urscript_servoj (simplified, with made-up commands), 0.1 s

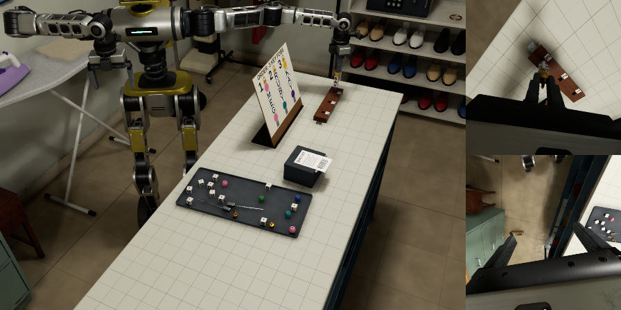R joints 118 29 -95 110 -64 90 -100, 357 -69 332, 0 0 -100, 0 100 0, 110. L joints 103 119 -101 41 -95 86 20, -32 777 143, 0 0 -100, 99 12 0, 14. Torso joints 473. Base. Camera 1679 347 1113, -77 -2 -64, 1 100 -4
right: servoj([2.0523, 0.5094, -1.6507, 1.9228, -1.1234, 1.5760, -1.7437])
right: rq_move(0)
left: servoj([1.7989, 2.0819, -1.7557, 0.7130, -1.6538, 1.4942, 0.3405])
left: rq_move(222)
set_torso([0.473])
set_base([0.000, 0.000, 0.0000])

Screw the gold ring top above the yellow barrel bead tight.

left: servoj([1.7745, 2.0779, -1.7689, 0.7092, -1.6185, 1.4817, -0.1494])
left: rq_move(233)
set_base([0.000, 0.000, -0.0003])
